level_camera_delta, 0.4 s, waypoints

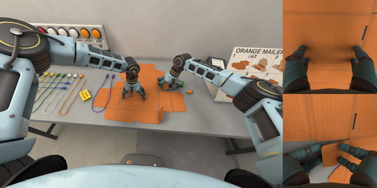R 162 502 431, -21 98 2, -98 -21 7, 36, tips 19 -26 110, 19 26 111, -19 26 111, -19 -26 110. L -47 487 355, 0 100 0, -100 0 6, 112, tips 19 66 131, 19 -66 131, -19 -66 131, -19 66 131. Base. Head 4 53. Camera 502, 0 80 60, 100 0 0

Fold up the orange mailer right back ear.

R468479503500500500501t500500500i500500500m500500500r500500500 L499509500500500500489t500495503i500504502m500504502r500493502 B500500500 E500500
